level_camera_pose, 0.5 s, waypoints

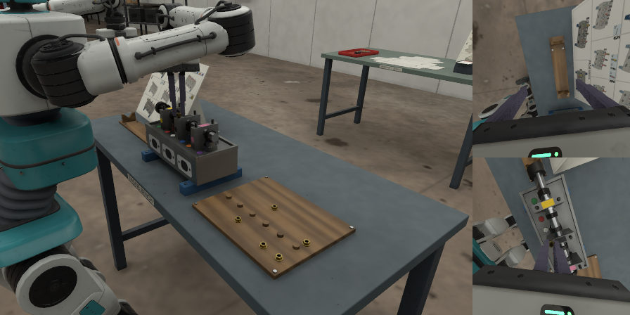R -165 321 986, 0 100 0, 99 0 14, 12. L -410 289 1278, 0 100 0, 80 0 59, 128. Base. Camera 504, 0 43 90, 100 -1 0
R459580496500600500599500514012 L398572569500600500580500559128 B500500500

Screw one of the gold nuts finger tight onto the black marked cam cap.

R459581496501600500566500425000 L398572570500600500580500559128
